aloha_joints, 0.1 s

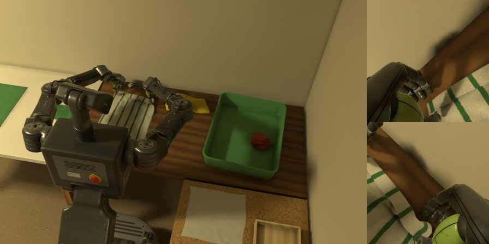R joints 82 19 -97 65 57 -51 52, 660 -76 806, 1 0 -100, 99 15 1, 34, tips 15 22 124, 21 71 126, 4 71 126, -13 69 122, -28 73 110. L joints 80 18 -91 52 64 -48 35, 696 124 806, 0 0 -100, -99 14 0, 32, tips 15 -22 124, 21 -71 126, 4 -69 125, -13 -70 122, -28 -73 110. Torso joints 351. Base. Camera -832 -498 2248, 68 11 -72, 18 -98 2
[1.388, 0.319, -1.585, 0.910, 1.116, -0.846, 0.616, 0.34, 0.015, -0.022, 0.124, 0.021, -0.071, 0.126, 0.004, -0.069, 0.125, -0.013, -0.070, 0.122, -0.028, -0.073, 0.110, 1.430, 0.326, -1.691, 1.134, 1.000, -0.892, 0.907, 0.35, 0.015, 0.022, 0.124, 0.021, 0.071, 0.126, 0.004, 0.071, 0.126, -0.013, 0.069, 0.122, -0.028, 0.073, 0.110, 0.351, 0.000, 0.000, 0.000]

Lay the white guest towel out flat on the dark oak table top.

[1.387, 0.314, -1.584, 0.897, 1.119, -0.843, 0.608, 0.39, 0.015, -0.021, 0.124, 0.021, -0.073, 0.125, 0.004, -0.073, 0.125, -0.012, -0.074, 0.122, -0.028, -0.075, 0.110, 1.430, 0.323, -1.689, 1.127, 1.003, -0.891, 0.901, 0.39, 0.015, 0.020, 0.124, 0.021, 0.073, 0.125, 0.004, 0.073, 0.126, -0.012, 0.074, 0.121, -0.027, 0.075, 0.109, 0.351, 0.000, 0.000, 0.000]
